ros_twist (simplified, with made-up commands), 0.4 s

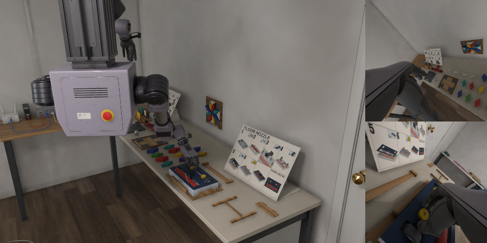R 479 -368 66, -1 -1 -100, -77 -63 1, 34, tips 15 22 125, 23 71 126, 5 71 125, -11 40 66, -27 37 59. L 643 -31 668, 0 0 -100, -100 0 0, 96, tips 15 12 123, 26 -105 124, 5 -106 125, -16 -106 122, -40 -102 103. Base. Camera -1198 -352 967, 94 2 -35, 1 -100 -2

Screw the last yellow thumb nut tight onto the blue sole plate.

right_twist: {linear: {x: 0.002, y: -0.001, z: 0.002}, angular: {x: 0.00, y: -0.01, z: 1.18}}
right_gripper: {position: 0.033}
right_thumb: {thumb_x: 0.003, thumb_y: 0.000, thumb_z: 0.000}
right_index: {index_x: 0.000, index_y: 0.000, index_z: 0.000}
right_middle: {middle_x: 0.000, middle_y: 0.000, middle_z: 0.000}
right_ring: {ring_x: 0.000, ring_y: 0.000, ring_z: 0.000}
right_little: {little_x: 0.000, little_y: 0.000, little_z: 0.000}
left_twist: {linear: {x: 0.000, y: 0.000, z: 0.000}, angular: {x: 0.00, y: 0.00, z: 0.00}}
left_gripper: {position: 0.096}
left_thumb: {thumb_x: 0.000, thumb_y: 0.000, thumb_z: 0.000}
left_index: {index_x: 0.000, index_y: 0.000, index_z: 0.000}
left_middle: {middle_x: 0.000, middle_y: 0.000, middle_z: 0.000}
left_ring: {ring_x: 0.000, ring_y: 0.000, ring_z: 0.000}
left_little: {little_x: 0.000, little_y: 0.000, little_z: 0.000}
cmd_vel: {linear: {x: 0.000, y: 0.000}, angular: {z: 0.000}}
